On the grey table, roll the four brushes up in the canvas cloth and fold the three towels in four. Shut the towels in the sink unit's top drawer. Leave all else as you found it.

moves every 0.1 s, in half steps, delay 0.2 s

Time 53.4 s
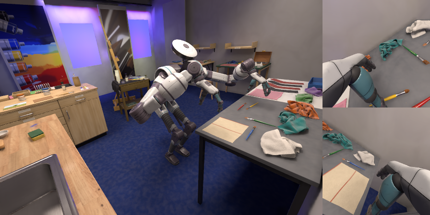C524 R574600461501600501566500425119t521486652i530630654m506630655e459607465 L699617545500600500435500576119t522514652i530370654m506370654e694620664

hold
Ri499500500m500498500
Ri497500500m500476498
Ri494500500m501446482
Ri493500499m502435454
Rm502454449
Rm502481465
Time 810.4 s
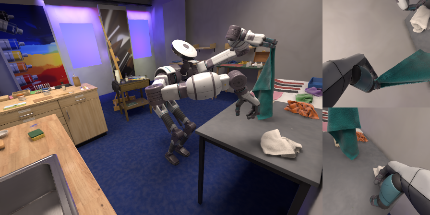C524 R619611443488597521596517479039t521528653i530588655m506588654e489572455 L679521499594534501498503600000t521452654i525434655m506438655e688531614

hold
hold
hold
hold
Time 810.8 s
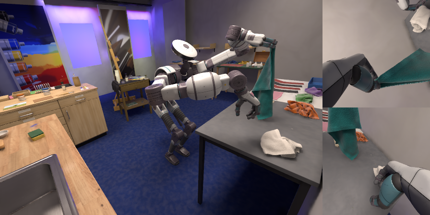C524 R619611443488597521596517479039t521528653i530588655m506588654e489572455 L679521499594534501498503600000t521452654i525434655m506438655e688531614

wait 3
R500498502502502498500t500496500i500504500m500503500 L500500500500502500500
R502498504504504496500t500495500i500505500m500505500 L500502500500504500500
R504496506506506494500 L502504502500506500500
R505492508509506493500 L502504502500508500500
R505490510511510491500t500499500 L502504500502510500500
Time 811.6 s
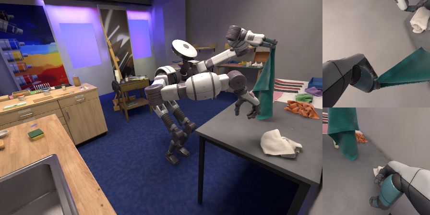C524 R619610444490597524596515477048t521524653i530592655m506592654e488573455 L678522499594534499500503600000t521452654i525434655m506438655e689532615

R505490512513512489500e480502503 L500506500502512500500
R507490513515512487500 L500508500500512500500
R507490513515512487500 L502506502500512500500
R507490515515512487500 L502506502500512500500
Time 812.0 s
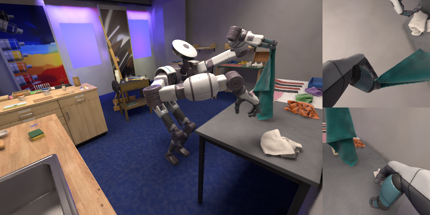C524 R621608446500595533595510470049t521523653i530593655m506593654e485574456 L679523498594534492508502600000t521452654i525434655m506438655e691534618

R507490515515512487500 L502506502500512502500
R507488515515512487500 L502508502502512502500
R507490515515512487500 L502506502502512500500
R507490513515512487500 L500506500500512500500
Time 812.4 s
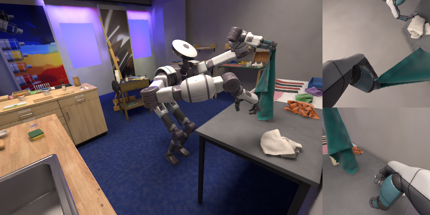C524 R623606449510591541593506464049t521523653i530593655m506593654e482576456 L679524498593535485515502599000t521452654i525434655m506438655e692537621

R507492515515512487500 L502506500500512500500
R507490515515512487500 L502508500500514500500
R507492515515512487500 L502508502502514500500
R507490515515512487500 L502508502502512502500
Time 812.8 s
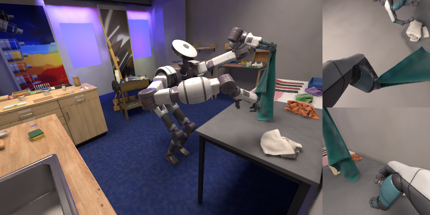C524 R625604453523584549589501455049t521523653i530593655m506593654e477579457 L679526498591535476525502597000t521452654i525434655m506438655e695541626

R507490515515512487500e480504505 L502506502500512502500
R507490515515510487500 L500506500500512500500e504506522
R507492515515512487500 L502506500500512500500
R507492515515512487500 L502506502500512500500
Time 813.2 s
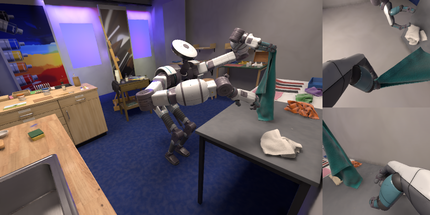C524 R627601456535576555585498448049t521523653i530593655m506593654e473581458 L679527498588536468534501594000t521452654i525434655m506438655e696543630

R507492517515512487500 L502508502502512500500
R509490517515512487500 L502506500502512500500
R507490517515512487500 L504506500500512502500
R507492515515512487500 L504508500500512502500
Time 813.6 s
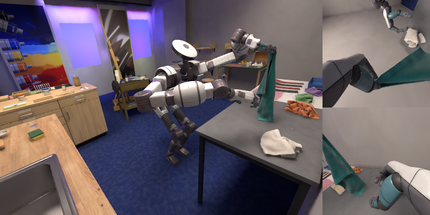C524 R629599459545567558581497441049t521523653i530593655m506593654e471582459 L679528498585535462540500591000t521452654i525434655m506438655e697545633

R507492517515512487500 L502508502500512500500
R509492517515512487500 L502506502500512500500
R507492517513510487500 L502504500500514500500
R507492517513510487500 L502506500502514500500
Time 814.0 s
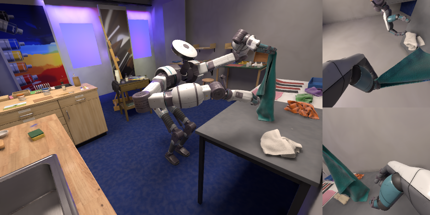C524 R631597463556556560575496434049t521523653i530593655m506593654e467584460 L680530498582536455548501588000t521452654i525434655m506438655e698548637

R509492517515512487500e490494503 L504508500502512500500
R509492517515512487500 L504508500500512502500
R509490519515512487500 L502506500500512502500
R509492519515512487500 L502506502500512500500
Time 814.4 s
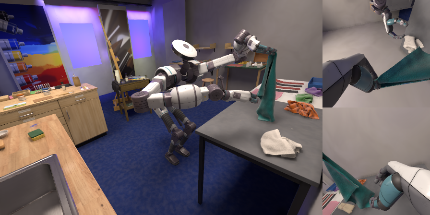C524 R634595466566545560568497427049t521523653i530593655m506593654e465584460 L680531497577537448556500583000t521452654i525434655m506438655e699551640

R507492519515512487500 L502506500500512500500
R507494517513510489500 L502506500500512500500
R505494512513508491500 L502506500502510500500
R505496510509506493500e502520500
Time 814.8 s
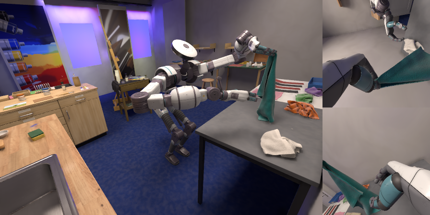C524 R636593469575532558561498421049t521523653i530593655m506593654e464585461 L680533497572537442563501578000t521452654i525434655m506438655e700553643

R504498506506504494500e502514500 L500502500500504500500
hold
R500498500
hold
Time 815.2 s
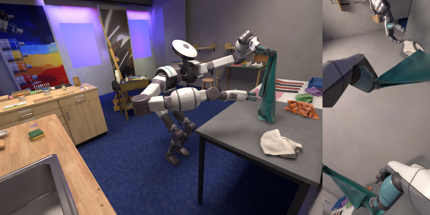C524 R637591471579526556558500419049t521523653i530593655m506593654e464590461 L680534497570537439566500575000t521452654i525434655m506438655e700555645

hold
hold
hold
hold
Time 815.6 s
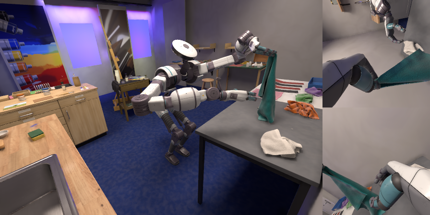C524 R637591471579525556558500419049t521523653i530593655m506593654e464590461 L680534497570537439566500575000t521452654i525434655m506438655e700555645

hold
L500500500
hold
hold
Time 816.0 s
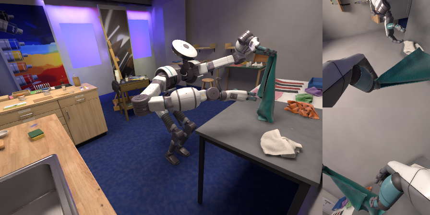C524 R637591471579525556558500419049t521523653i530593655m506593654e464590461 L680534497570537439566500575000t521452654i525434655m506438655e700555645

hold
hold
hold
hold
hold
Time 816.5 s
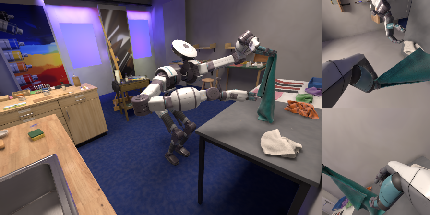C524 R637591471579525556558500419049t521523653i530593655m506593654e464590461 L681534497570537439566500575000t521452654i525434655m506438655e700555645

hold
hold
hold
hold
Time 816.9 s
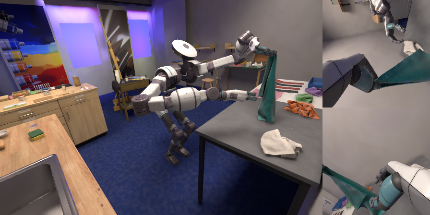C524 R637591471579525556558500419049t521523653i530593655m506593654e464590461 L681534497570537439566500575000t521452654i525434655m506438655e700555645

hold
hold
hold
hold
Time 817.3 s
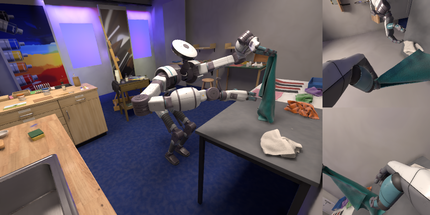C524 R637591471579525556558500419049t521523653i530593655m506593654e464590461 L681534497570537439566500575000t521452654i525434655m506438655e700555645

hold
hold
hold
hold
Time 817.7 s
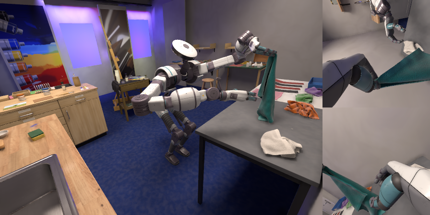C524 R637591471579525556558500419049t521523653i530593655m506593654e464590461 L681534497570537439566500575000t521452654i525434655m506438655e700555645

hold
hold
hold
hold
hold
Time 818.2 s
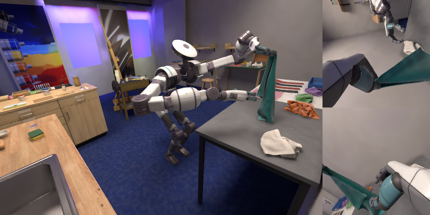C524 R637591471579525556558500419049t521523653i530593655m506593654e464590461 L681534497570537439566500575000t521452654i525434655m506438655e700555645

hold
hold
hold
hold
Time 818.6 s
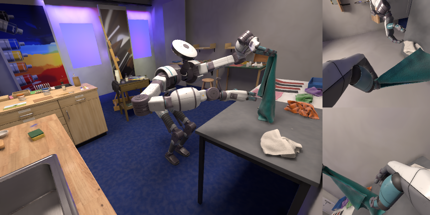C524 R637591471579525556558500419049t521523653i530593655m506593654e464590461 L681534497570537439566500575000t521452654i525434655m506438655e700555645

hold
hold
hold
hold
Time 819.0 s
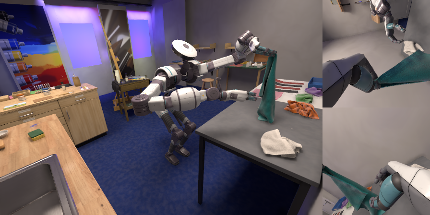C524 R637591471579525556558500419049t521523653i530593655m506593654e464590461 L681534497570537439566500575000t521452654i525434655m506438655e700555645

hold
hold
hold
hold
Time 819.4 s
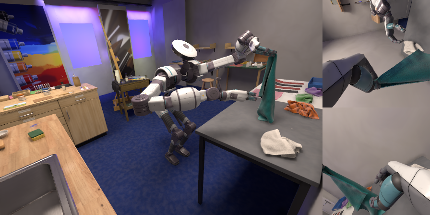C524 R637591471579525556558500419049t521523653i530593655m506593654e464590461 L681534497570537439566500575000t521452654i525434655m506438655e700555645

hold
hold
hold
hold
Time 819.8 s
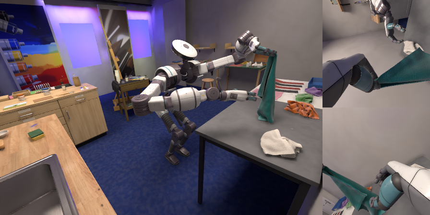C524 R637591471579525556558500419049t521523653i530593655m506593654e464590461 L681534497570537439566500575000t521452654i525434655m506438655e700555645

hold
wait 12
R522502508500498498500t500502500i500498500m500499500
R545504515502494498500t500505500i500495500m500495500
R559506520504492496500
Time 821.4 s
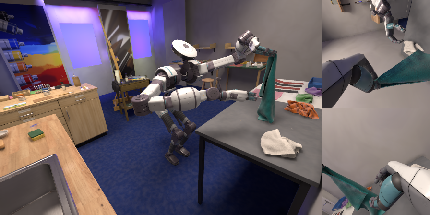C524 R638591471579525557558500419049t521523653i530592655m506593654e466591461 L680533497570537439566500575000t521452654i525434655m506438655e700555645

R557504518502492496500t500504500i500498500m500499500
R555504516502492496500t501511498i500494499m500498499
R551502518502492496500t500499500i500499500m500499500
R543504519t500497500i500501500
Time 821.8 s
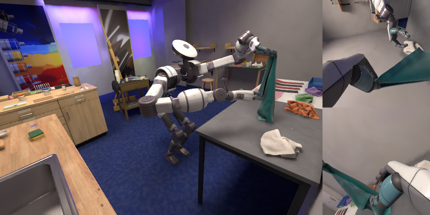C524 R649592475576523561563500422039t521529653i530588655m506589654e475592458 L681534497570537439566500575000t521452654i525434655m506438655e700555645

R534508523e536526497
R528508524e532534500
R528506524e532532500
R528506524e534530500
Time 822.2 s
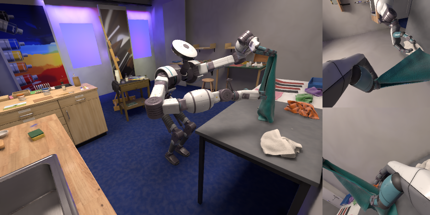C524 R658594480574521564565500424039t521528653i530588654m506588654e487596456 L681534497570537439566500575000t521452654i525434655m506438655e700555645

R528508524e532528500
R528510524
R526508522
R517504515
